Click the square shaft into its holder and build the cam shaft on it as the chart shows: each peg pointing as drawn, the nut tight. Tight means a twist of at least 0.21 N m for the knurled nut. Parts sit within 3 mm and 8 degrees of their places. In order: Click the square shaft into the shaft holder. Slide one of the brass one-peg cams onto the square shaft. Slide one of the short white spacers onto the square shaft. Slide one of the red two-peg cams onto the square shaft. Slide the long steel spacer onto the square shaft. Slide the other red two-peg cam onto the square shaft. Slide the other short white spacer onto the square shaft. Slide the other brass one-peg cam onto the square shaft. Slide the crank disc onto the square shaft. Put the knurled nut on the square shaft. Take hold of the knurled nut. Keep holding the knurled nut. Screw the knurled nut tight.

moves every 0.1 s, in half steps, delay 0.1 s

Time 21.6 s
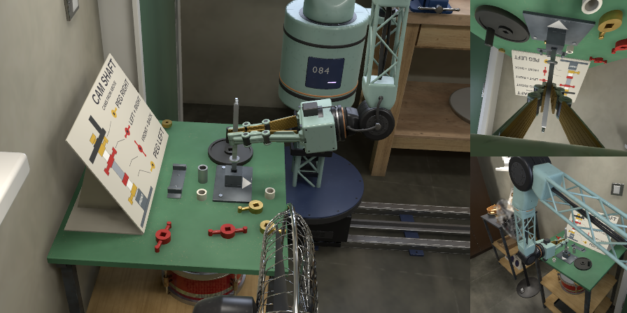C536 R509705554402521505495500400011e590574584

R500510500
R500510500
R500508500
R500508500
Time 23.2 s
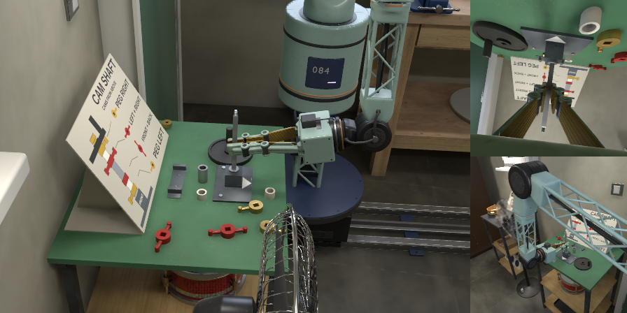C536 R509713554402521505495500400011e590581581

R500508500
R500510500
R500512500
R500514500
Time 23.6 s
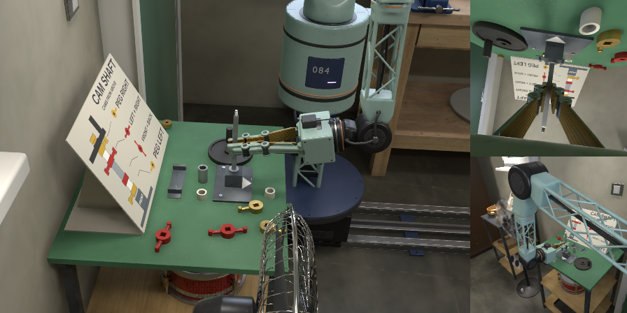C536 R509713554402520505495500400011e591582580

R500516500
R500518500
R500520500
R500500500
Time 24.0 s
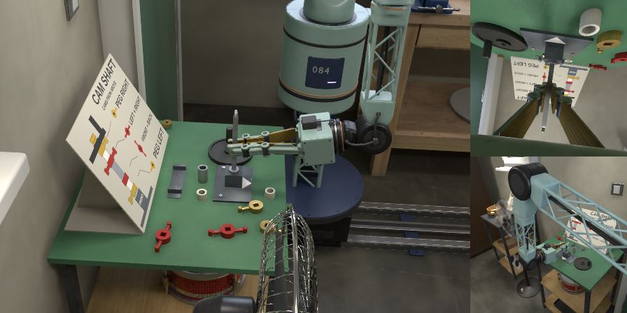C536 R509713554402519505495500400011e591583580

hold
hold
hold
hold
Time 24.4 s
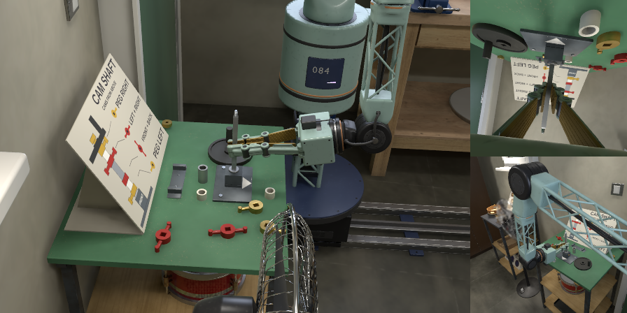C536 R509714554402521505495500400011e591582580

hold
R500496500
hold
hold
hold
hold
R500498500
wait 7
R500500500500500500523
hold
hold
hold
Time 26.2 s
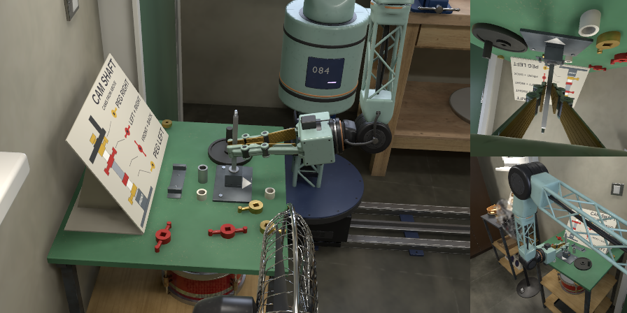C536 R509713554402521505495500400028e590582580

hold
hold
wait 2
R523488499
R545476497500502500520
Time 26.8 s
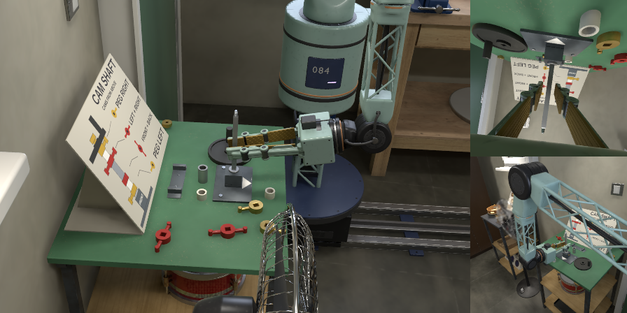C536 R512712554402521505495500400034e592581581

R563470492498520490500
R564480485496542480500
R543496482493560472500
R517514481491570468500
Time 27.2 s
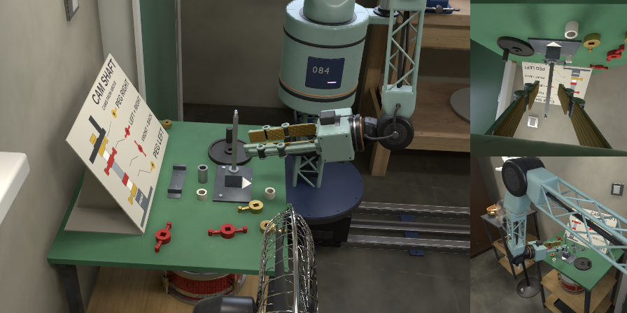C536 R523708552410532528470499405054e596577583

R497522482485574465500
R497524482480572469500
R495522482476570473500
R496524480473570476500
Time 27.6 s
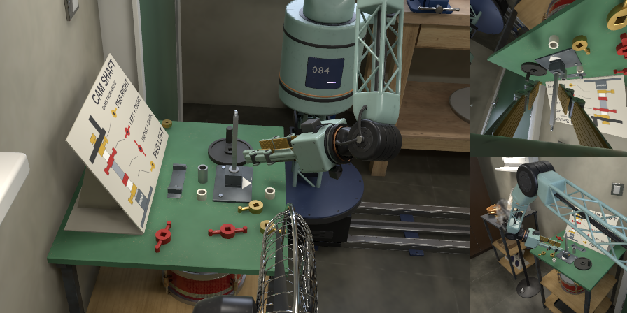C536 R524713548444555562425499433054e576584580

R496524480469572481500
R496522480466572484500
R496522480465572488500
R497522479464572489500
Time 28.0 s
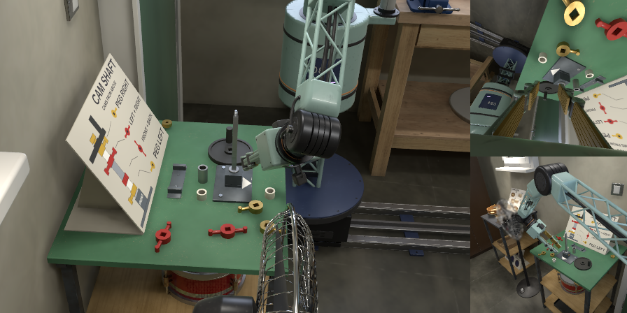C536 R523717543485574565402498480054e555586582

R497520479461574495500
R496518478460574500500
R496518478462572504500
R494518476462572509500
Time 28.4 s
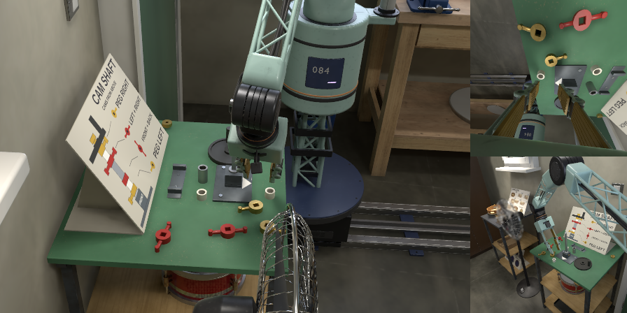C536 R523722539513589545405498532054e541576590

R494518476464574514500
R496516478466572518500
R496518478470570522500
R496514480475566526500
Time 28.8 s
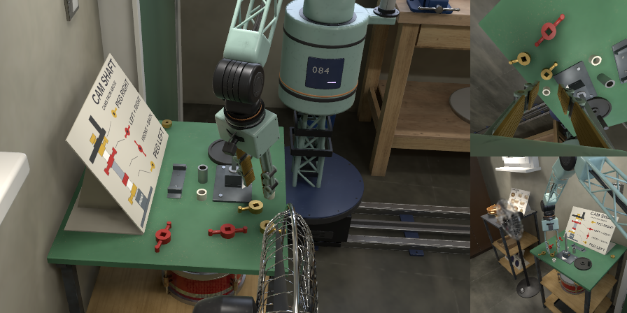C536 R522726534516597516435499576054e538562600

R495512482482556524500
R496510486486546519500
R496508489490534518500
R498506493494524513500
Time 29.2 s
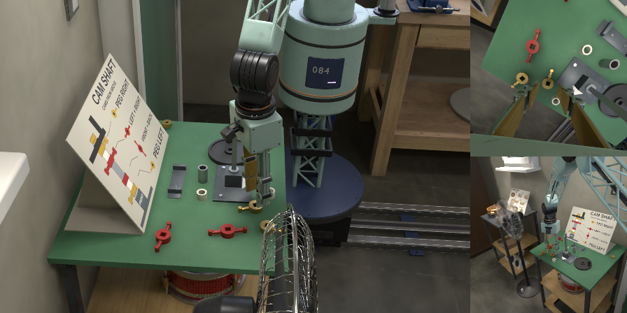C536 R522729531504600502466500594054e543555602

R500504494498516509500
R499504499498508506500
hold
hold
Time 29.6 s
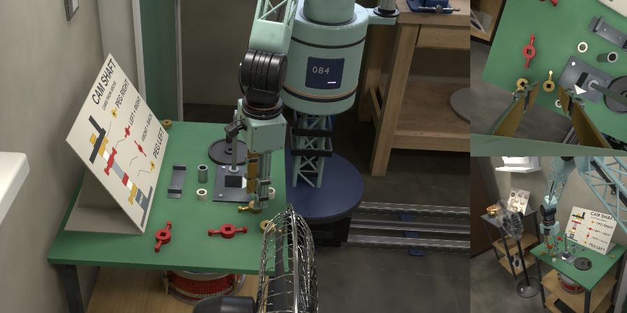C536 R522730530500600500473500596054e545555602

R499500499500500500500
hold
R500502500
R500514500
R500526500
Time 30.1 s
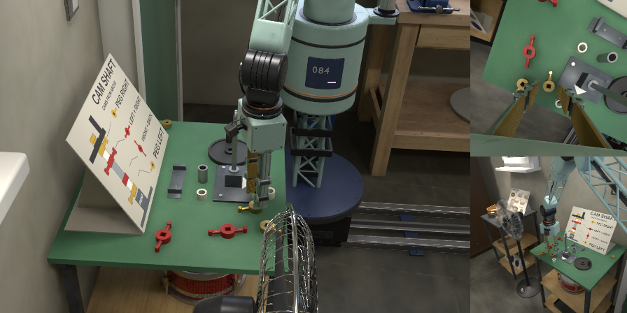C536 R521730530500600500473500596054e545555602

R500526500
R500518500
R500510500
R501506499
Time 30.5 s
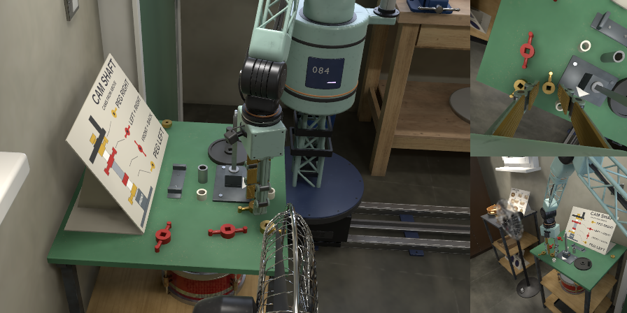C536 R521735530500600500473500596054e544558600

hold
R500500500500502500460
R500500500500502500460
R500500500500500500460
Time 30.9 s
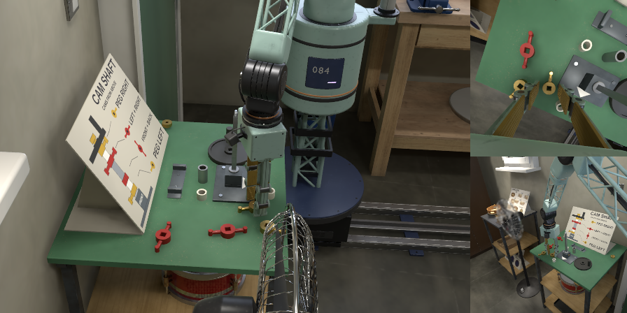C536 R522735530500600500474500597052e544558600

R500500500500500500460
R500500500500500500464
hold
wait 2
R499478501500498500500
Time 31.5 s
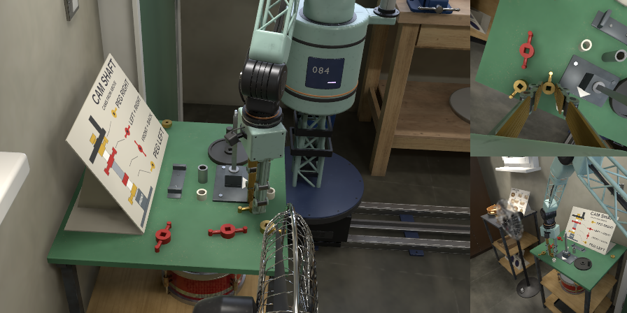C536 R522735530500600500474500597035e544558600

R499452501500494500500
R496420507500482500500
R494406513503468500500
R490394518503454500500
